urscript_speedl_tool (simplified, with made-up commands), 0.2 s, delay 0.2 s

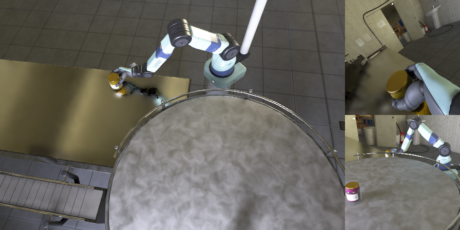R -428 1152 802, -75 37 -54, -58 0 81, 65, tips 15 5 124, 20 85 125, 3 86 125, -13 87 121, -27 82 110. Camera 1223, -4 90 43, 100 5 0

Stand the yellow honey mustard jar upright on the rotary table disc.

speedl(in_tool([0.007, -0.001, -0.007, 0.00, 0.00, 0.00]), a=5)
rq_move(121)
set_thumb([0.000, 0.000, 0.000])
set_index([0.000, 0.000, 0.000])
set_middle([0.000, 0.000, 0.000])
set_ring([0.000, 0.000, 0.000])
set_little([0.000, 0.000, 0.000])
